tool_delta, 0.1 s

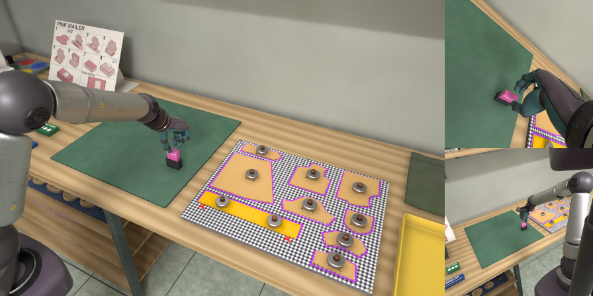R -164 647 841, 0 100 0, 50 0 86, 24, tips 15 28 123, 24 66 125, 6 66 124, -10 40 65, -21 39 59. Base. Camera 746, -1 61 79, 100 1 0

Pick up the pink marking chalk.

R506502500500500497495t501507499i499497500m500497500r500500499l500500499
